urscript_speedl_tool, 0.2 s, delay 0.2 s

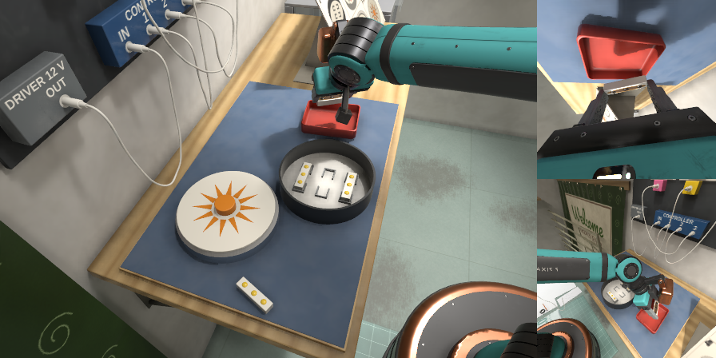R 109 484 667, -8 80 60, -99 0 -13, 69. Camera 580, -6 75 66, 100 7 0

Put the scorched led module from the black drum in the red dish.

speedl(in_tool([0.057, 0.000, 0.073, 0.08, 0.00, 0.11]), a=5)
rq_move(119)
